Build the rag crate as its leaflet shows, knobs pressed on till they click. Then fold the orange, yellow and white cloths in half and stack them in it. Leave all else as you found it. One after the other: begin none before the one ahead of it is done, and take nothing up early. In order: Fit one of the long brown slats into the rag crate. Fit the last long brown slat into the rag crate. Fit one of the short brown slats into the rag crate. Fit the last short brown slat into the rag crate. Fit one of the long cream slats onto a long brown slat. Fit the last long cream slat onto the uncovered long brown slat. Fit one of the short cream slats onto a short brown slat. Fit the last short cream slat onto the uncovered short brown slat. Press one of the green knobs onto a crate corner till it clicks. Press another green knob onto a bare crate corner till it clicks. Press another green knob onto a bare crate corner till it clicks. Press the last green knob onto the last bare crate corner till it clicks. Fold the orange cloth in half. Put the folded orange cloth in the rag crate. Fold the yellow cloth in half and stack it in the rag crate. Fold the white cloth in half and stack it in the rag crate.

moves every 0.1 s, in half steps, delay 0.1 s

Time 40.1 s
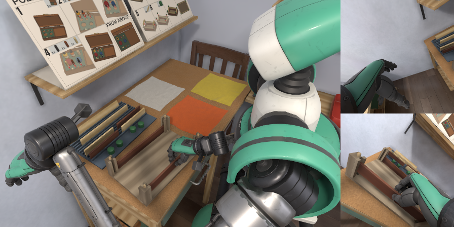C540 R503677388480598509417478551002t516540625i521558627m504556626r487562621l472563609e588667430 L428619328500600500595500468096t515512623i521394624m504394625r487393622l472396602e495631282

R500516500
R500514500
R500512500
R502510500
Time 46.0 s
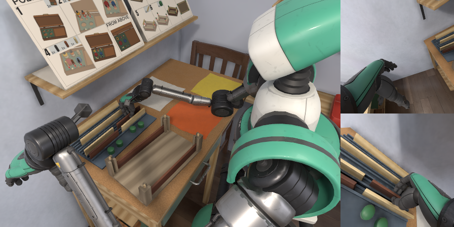C540 R446683464495600503417494555014t515532625i521561625m504561625r487562622l473563609e553654447 L428619328500600500595500468096t515512623i521394624m504394625r487393622l472396602e495631282

R500506498
hold
R500502500
hold
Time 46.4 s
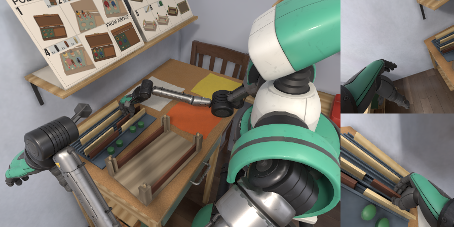C540 R446684464495600503417494555014t515532625i521561625m504561625r487562622l473563609e553654447 L428619328500600500595500468096t515512623i521394624m504394625r487393622l472396602e495631282

hold
Rt500509499i500495500m500497500
Rt502515497
hold
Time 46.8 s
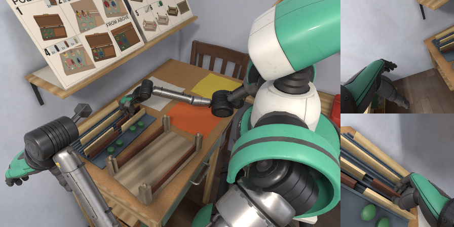C540 R446684464495600503417494555006t516538624i521559626m504559625r487562622l473563609e553654447 L428619328500600500595500468096t515512623i521394624m504394625r487393622l472396602e495631282

Rt502513496
Rt503518494i500495499m499497499
Rt503522491i500492498m499495498
Rm500493497
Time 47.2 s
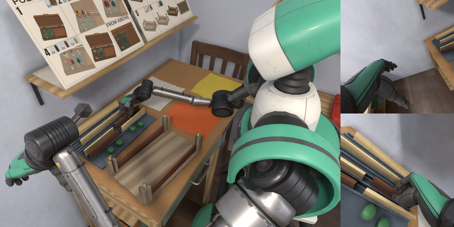C540 R446684464495600503417494555004t516542624i521561627m503561626r487563622l473563609e553654447 L428619328500600500595500468096t515512623i521394624m504394625r487393622l472396602e495631282

Ri500489497m501490496r501497499
Rm501488495
hold
hold
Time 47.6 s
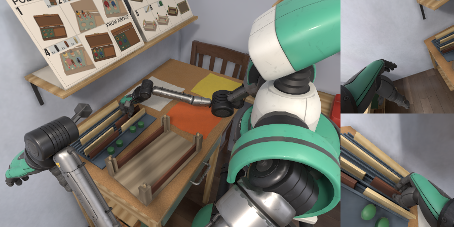C540 R446684464495600503417494555003t516542624i522560627m503560626r488562622l473563609e553654447 L428619328500600500595500468096t515512623i521394624m504394625r487393622l472396602e495631282

R500496500
R500492500
R500484500
R500480500500500500500
R500474500
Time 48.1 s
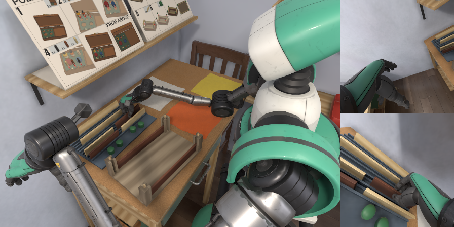C540 R446682464495600503417494555003t516542624i522560627m503560626r488562622l473563609e553653447 L428619328500600500595500468096t515512623i521394624m504394625r487393622l472396602e495631282

R500470502
R500468500m501499499
R500468500m502500499
R500470500m502499498
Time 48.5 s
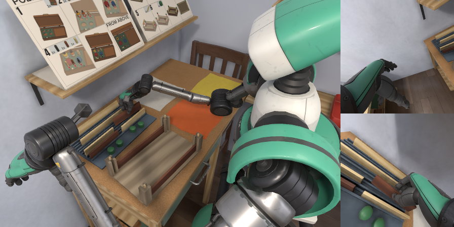C540 R446677464495600503417494555003t517543624i522561627m504560626r488560621l473563609e552652448 L428619328500600500595500468096t515512623i521394624m504394625r487393622l472396602e495631282

R500474500m501496497
R500480500i499488496m500493497
R500486500t501518492m499491497
hold
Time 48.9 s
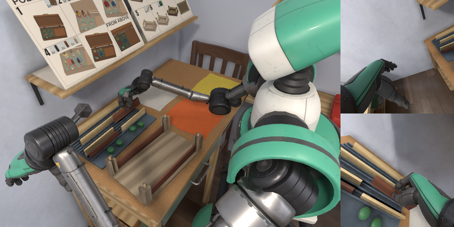C540 R446672464495600503417494555003t518543624i523561627m505561625r488561622l473563609e551651448 L428619328500600500595500468096t515512623i521394624m504394625r487393622l472396602e495631282

hold
Rm500497500
Rm500496499
Rm500494499
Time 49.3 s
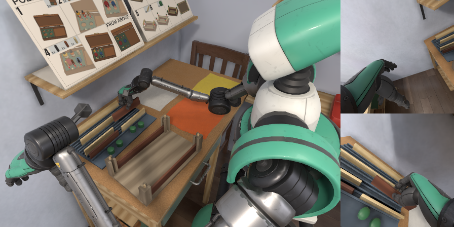C540 R446671464495600503417494555003t518543624i523561627m504560626r488561622l473563609e551651448 L428619328500600500595500468096t515512623i521394624m504394625r487393622l472396602e495631282

Rm500492497
R502498498500498500500m501491496
R505496497m501491495
R511492496502494502500
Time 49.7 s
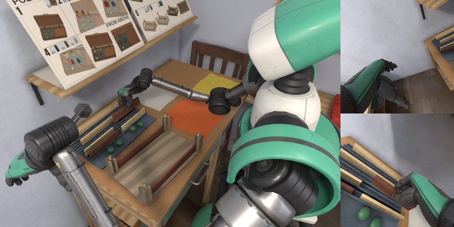C540 R446671464495600503416494554002t518543624i523561627m504559626r488561621l473563609e551652449 L428619328500600500595500468096t515512623i521394624m504394625r487393622l472396602e495631282

R515488492501492504500
R520486489501488506500
R524482488501486506500
R529478484501484506500
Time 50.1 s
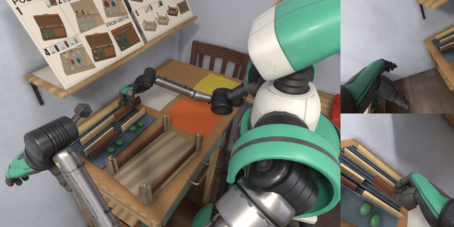C540 R449669462491600504413491549002t518543624i523561627m504559626r488560621l473563609e556654450 L428619328500600500595500468096t515512623i521394624m504394625r487393622l472396602e495631282

R533474481501480508500e541508521
R540470478500476510500
R544468477502474512500
R548468475502472512500
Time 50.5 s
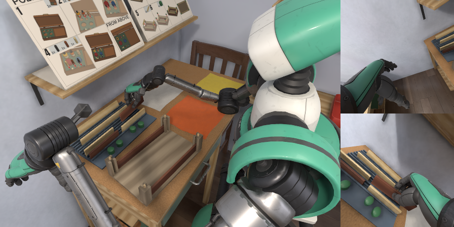C540 R456663458484599503408484535002t518543624i523561627m504559626r488560621l473563609e566655454 L428619328500600500595500468096t515512623i521394624m504394625r487393622l472396602e495631282

R550470476500470512500
R550476476500468510500
R550484478499466506500
R548490479500466502500
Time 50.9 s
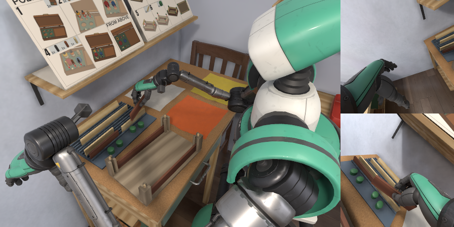C540 R466658453476597501404476515002t518543624i523561627m504559626r488560621l473563609e578656458 L428619328500600500595500468096t515512623i521394624m504394625r487393622l472396602e495631282

R545494483498466500500
R545496483498466498500
R548498481498464500500
R548498481500464500500
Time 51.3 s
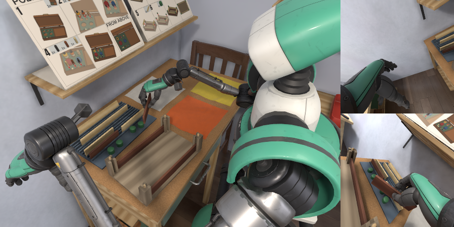C540 R476657449477597495403476491002t518543624i523561627m504559626r488560621l473563609e587653463 L428619328500600500595500468096t515512623i521394624m504394625r487393622l472396602e495631282

R545500483500466500500
R545498483500466500500
R546500481498466500500
R546498481498464498500
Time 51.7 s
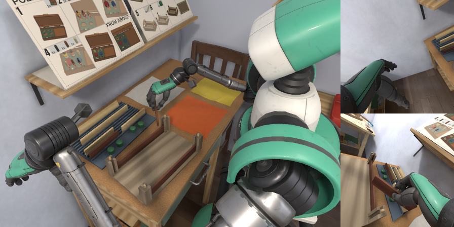C540 R485657445478597490409476468002t518543624i523561627m504559626r488560621l473563609e595650466 L428619328500600500595500468096t515512623i521394624m504394625r487393622l472396602e495631282

R545498483500464498500
R545498483500466500500
R546500481498466500500
R544500481498466500500
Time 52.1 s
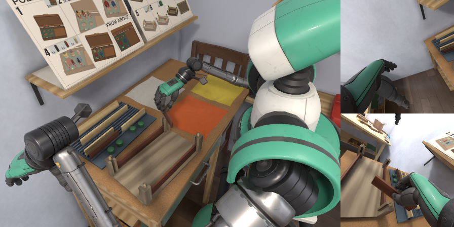C540 R495657441481597485419476446002t518543624i523561627m504559626r488560621l473563609e600647468 L428619328500600500595500468096t515512623i521394624m504394625r487393622l472396602e495631282

R541500482500468498500
R537500486500470498500
R534500487500474498500
R528504488500478500500
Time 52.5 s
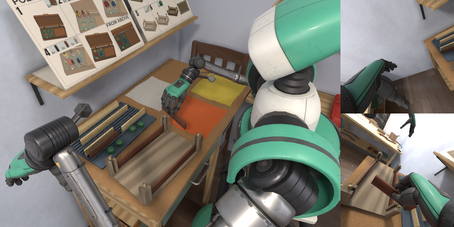C540 R503657437486597481433476430002t518543624i523561627m504559626r488560621l473563609e602645469 L428619328500600500595500468096t515512623i521394624m504394625r487393622l472396602e495631282

R524510490500482500500
R520516491498484500500
R515518494498486500500
R511516496500490498500
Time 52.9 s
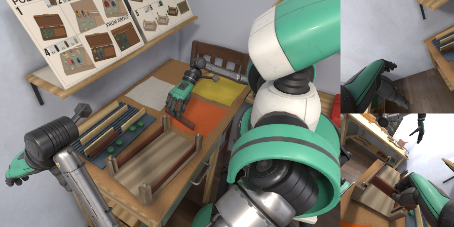C540 R508659435488597479443476422002t518543624i523561627m504559626r488560621l473563609e604645468 L428619328500600500595500468096t515512623i521394624m504394625r487393622l472396602e495631282

R507512497
R504506499500498500500
hold
hold
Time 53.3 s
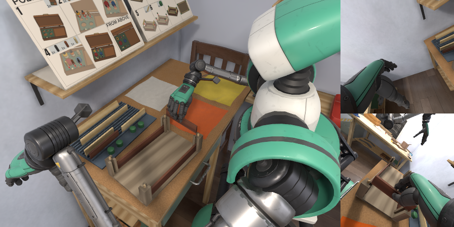C540 R509661434489597479445476420002t518543624i523561627m504559626r488560621l473563609e605646468 L428619328500600500595500468096t515512623i521394624m504394625r487393622l472396602e495631282

R500500500
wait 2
R500500500500498500500
R500502500
R500504500498496500500
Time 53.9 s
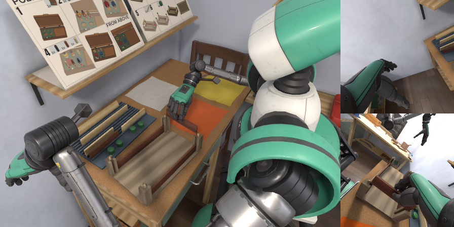C540 R509662434489597479446476419002t518543624i523561627m504559626r488560621l473563609e604646468 L428619328500600500595500468096t515512623i521394624m504394625r487393622l472396602e495631282

R500504498
R500504498498496500500
R500504498498498500500
R500502500498498500500
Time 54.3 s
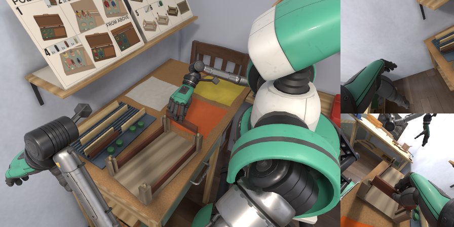C540 R509663434490597477448475418002t518543624i523561627m504559626r488560621l473563609e604646468 L428619328500600500595500468096t515512623i521394624m504394625r487393622l472396602e495631282

hold
hold
R500502500
R500504500498500500500
R500506498
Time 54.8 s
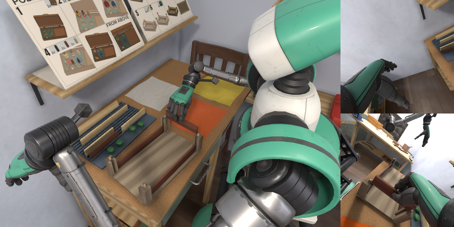C540 R509663434490597476448475418002t518543624i523561627m504559626r488560621l473563609e604646468 L428619328500600500595500468096t515512623i521394624m504394625r487393622l472396602e495631282

R500506498
R500508500
R500510500
R500514500
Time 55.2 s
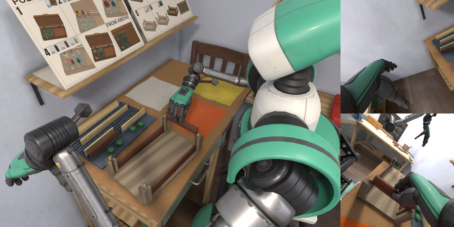C540 R509665434490596476448474418002t518543624i523561627m504559626r488560621l473563609e604647467 L428619328500600500595500468096t515512623i521394624m504394625r487393622l472396602e495631282

R502514500
R502516500
R500518500
R500520500
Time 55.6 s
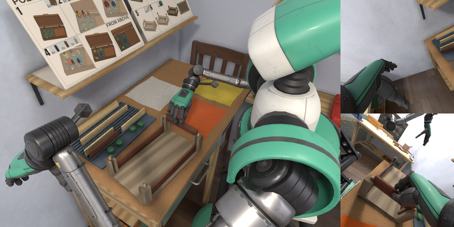C540 R509668434490596475448474419002t518543624i523561627m504559626r488560621l473563609e605647466 L428619328500600500595500468096t515512623i521394624m504394625r487393622l472396602e495631282

R500522500
R500524500
R500524500
R502524500
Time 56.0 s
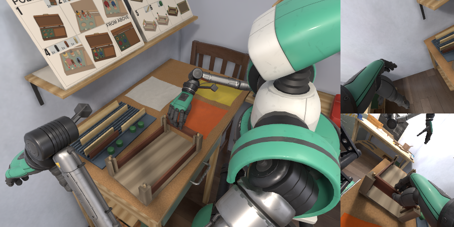C540 R509673434490596475448474418002t518543624i523561627m504559626r488560621l473563609e605648465 L428619328500600500595500468096t515512623i521394624m504394625r487393622l472396602e495631282

R502524500
R500524498
R500522500
R500520500
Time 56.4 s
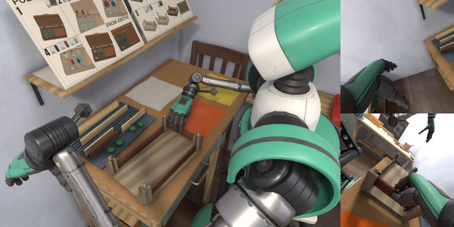C540 R509678434490596475448474419002t518543624i523561627m504559626r488560621l473563609e606649464 L428619328500600500595500468096t515512623i521394624m504394625r487393622l472396602e495631282

R500516500
R500514500
R500514500
R500512500
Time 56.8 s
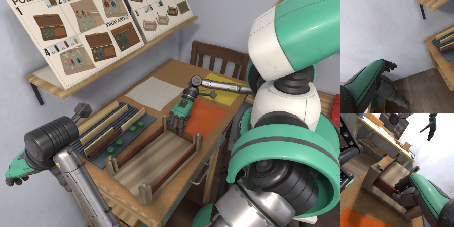C540 R509681434490596475448474418002t518543624i523561627m504559626r488560621l473563609e606649463 L428619328500600500595500468096t515512623i521394624m504394625r487393622l472396602e495631282

R500510500
R500508500
R500508500
hold
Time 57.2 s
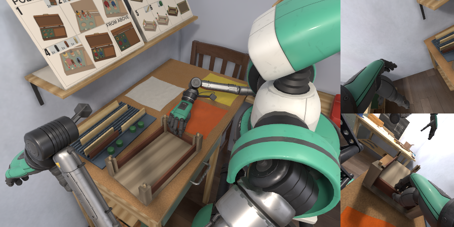C540 R509683434490596475448474418002t518543624i523561627m504559626r488560621l473563609e606650462 L428619328500600500595500468096t515512623i521394624m504394625r487393622l472396602e495631282

hold
hold
Rt500509497i499494499m500499500
Rt501500500i500499500m500499500
Rt500499500i500501500m500501500r500501500l500501500
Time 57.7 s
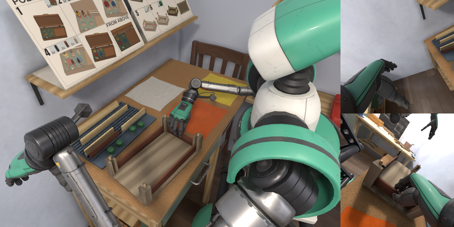C540 R509684434490596475448474419004t518542624i523561627m504560626r488560621l473563609e606650462 L428619328500600500595500468096t515512623i521394624m504394625r487393622l472396602e495631282

Rt500499499i500502499m500501499r500502500l500502500
Rt500499499i500502499m500502499r500503500l500503500
Rt500498500i500503500m500503500r500504500l500504500
Rt498489500i499506499m500508500r500509500l500508500
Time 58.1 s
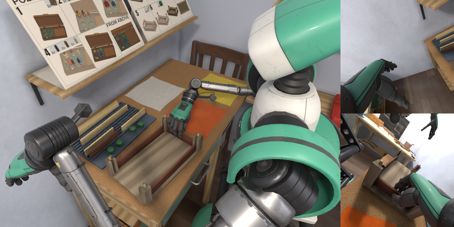C540 R509684434490596475448474419008t518540623i523564626m504562625r488563621l473566609e606650462 L428619328500600500595500468096t515512623i521394624m504394625r487393622l472396602e495631282

Rt498488501i499505499
Rt498490501i499502499m500503500r500504500l500503500
Rr500499500l500499500
Rt499498500i499499500r500497500l500497500
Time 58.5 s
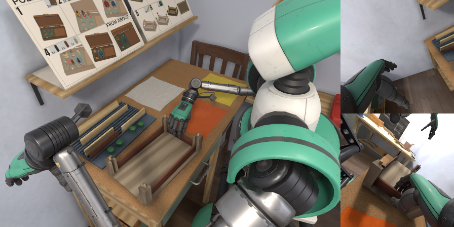C540 R509684434490596475448474419025t516529625i522568626m504568626r488570621l473572609e606650462 L428619328500600500595500468096t515512623i521394624m504394625r487393622l472396602e495631282

hold
Rt499499500
Ri500499500
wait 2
R502490500
R502480500
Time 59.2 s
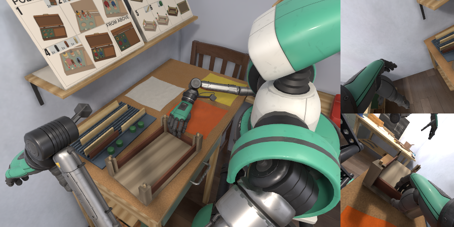C540 R509684434490596475448474419025t515527625i521567626m504567626r488567621l473570609e606650462 L428619328500600500595500468096t515512623i521394624m504394625r487393622l472396602e495631282

R500466500e495498503
R498458498
R498446500
R496438499
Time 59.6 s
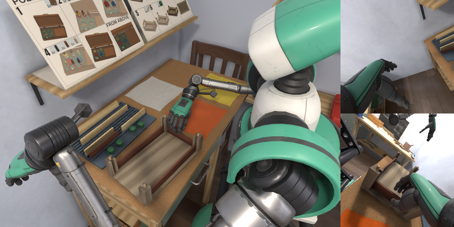C540 R509677434490596476448474418025t515527625i521567626m504567626r488567621l473570609e606649464 L428619328500600500595500468096t515512623i521394624m504394625r487393622l472396602e495631282

R488440498500506500500
R481452495500512498500
R485472496500510500500
hold
